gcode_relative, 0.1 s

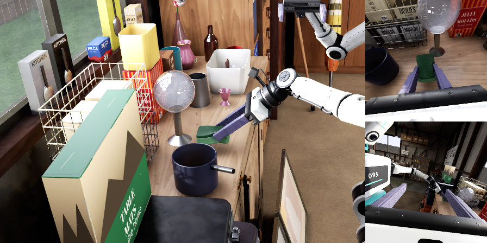R 376 -70 296, -5 100 -7, 100 6 6, 128. L 601 334 69, 79 7 -61, 9 -100 0, 46. Camera 361 1460 729, 26 -84 -47, -96 -25 -9

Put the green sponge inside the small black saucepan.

T2 G91 G1 X1.3 Y5.7 Z14.2 A-1.0 B2.3 C1.0 S44.1
